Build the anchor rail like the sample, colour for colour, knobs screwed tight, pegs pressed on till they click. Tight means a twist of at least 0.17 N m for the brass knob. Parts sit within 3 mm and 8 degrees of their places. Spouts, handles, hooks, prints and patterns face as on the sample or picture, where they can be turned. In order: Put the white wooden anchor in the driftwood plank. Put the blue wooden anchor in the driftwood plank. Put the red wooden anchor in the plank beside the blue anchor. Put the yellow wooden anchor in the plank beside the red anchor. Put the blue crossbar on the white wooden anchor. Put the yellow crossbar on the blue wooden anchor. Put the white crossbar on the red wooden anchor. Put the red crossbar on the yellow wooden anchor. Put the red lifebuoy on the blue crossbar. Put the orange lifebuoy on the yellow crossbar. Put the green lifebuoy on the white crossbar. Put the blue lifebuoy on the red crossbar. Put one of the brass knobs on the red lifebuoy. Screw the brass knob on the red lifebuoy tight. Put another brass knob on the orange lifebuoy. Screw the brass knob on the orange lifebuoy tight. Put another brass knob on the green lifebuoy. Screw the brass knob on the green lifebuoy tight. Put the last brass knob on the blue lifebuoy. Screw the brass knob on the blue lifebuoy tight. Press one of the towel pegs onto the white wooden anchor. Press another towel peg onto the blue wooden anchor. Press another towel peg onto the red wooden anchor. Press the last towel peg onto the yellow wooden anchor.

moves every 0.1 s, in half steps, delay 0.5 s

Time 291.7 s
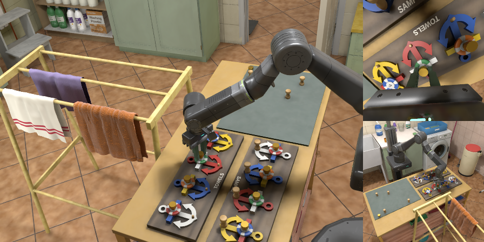C540 R488764509500600500417500444024e561650490

R503498499500614500500
R503498499499614502500
R503498499499614502500
R503498499500614500500
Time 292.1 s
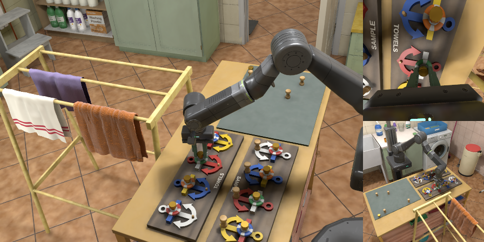C540 R488764509500600500403500525024e561650490

R503498499500614500500
R503498499500614500500
R503498499500614500500
R502498501500614500500
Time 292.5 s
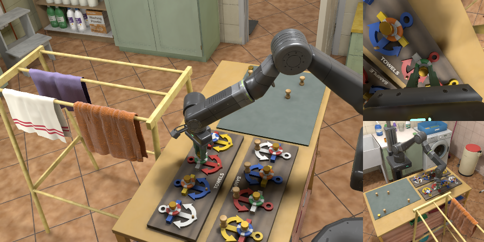C540 R489764509500600500455500589024e561650490

R502498501500614500500
R502498501500614500500
R502498501500614500500
R502498501500614500500
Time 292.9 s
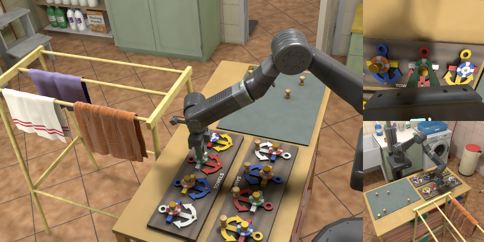C540 R489764509500600500537500593024e561650490

R502498501500614500500
R502498501500614500500
R502498501500614500500
R502498501500614500500
